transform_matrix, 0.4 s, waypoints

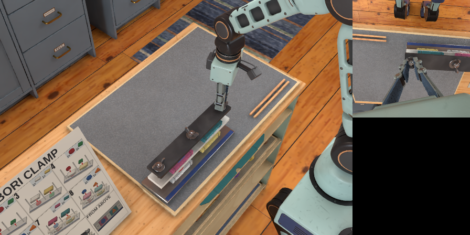R 409 -23 151, 0 0 -100, -34 94 0, 15. Base. Camera -1 648 1064, 40 -47 -79, -75 -66 0
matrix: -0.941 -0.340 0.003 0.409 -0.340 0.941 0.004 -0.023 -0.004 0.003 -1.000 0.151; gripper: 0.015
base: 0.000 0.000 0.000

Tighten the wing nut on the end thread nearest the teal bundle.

matrix: -0.940 -0.342 0.003 0.410 -0.342 0.940 0.004 -0.022 -0.004 0.002 -1.000 0.153; gripper: 0.044
